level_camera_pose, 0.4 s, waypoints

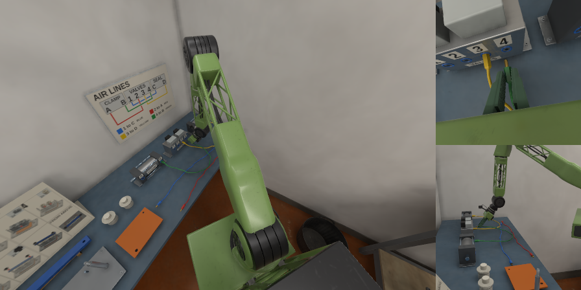R -222 821 815, -52 79 32, 52 0 85, 13. Base. Head -23 47. Camera 877, 0 73 69, 100 0 0
R444705454448579532552500585013 B500500500 E500500

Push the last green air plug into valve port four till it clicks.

R444706456448580530551501586000
